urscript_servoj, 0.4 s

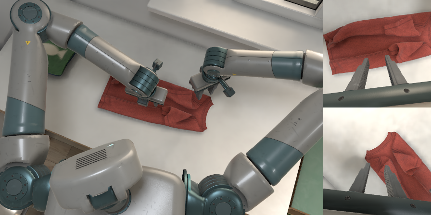R joints 114 46 -121 131 -89 69 51, 473 -228 124, 5 0 -100, -49 87 -2, 39. L joints 103 10 -104 128 83 -77 104, 429 -27 119, 18 -1 -98, -24 -97 -3, 44. Torso joints 669. Base. Camera 12 -102 1163, 35 2 -94, 8 -100 0
servoj([1.9973, 0.8109, -2.1149, 2.2852, -1.5463, 1.2061, 0.8817]) # right
rq_move(178) # right
servoj([1.7923, 0.1750, -1.8124, 2.2280, 1.4498, -1.3503, 1.8217]) # left
rq_move(168) # left
set_torso([0.669])
set_base([0.000, 0.000, 0.0000])

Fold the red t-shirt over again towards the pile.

servoj([1.9606, 0.8425, -2.1314, 2.2324, -1.5538, 1.1745, 1.1171]) # right
servoj([1.7454, -0.0690, -1.7793, 2.0376, 1.5115, -1.3686, 1.8738]) # left
set_torso([0.670])
set_base([0.000, 0.000, -0.0003])
